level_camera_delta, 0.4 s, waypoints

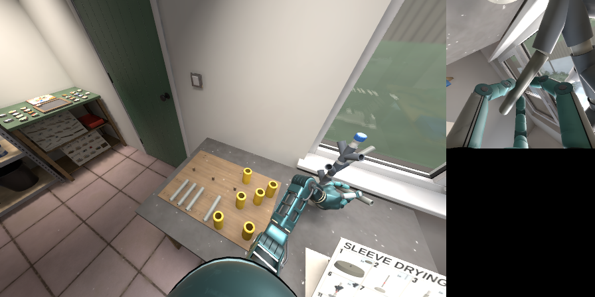R 521 549 319, 98 9 19, -2 -88 48, 31, tips 0 -19 154, 23 13 152, -23 13 153. Base. Head 8 43. Camera 731, 0 68 73, 100 0 0

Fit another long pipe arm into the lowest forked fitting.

R499508505494500499485t500521490i492496497m506497498 B500500500 E500500
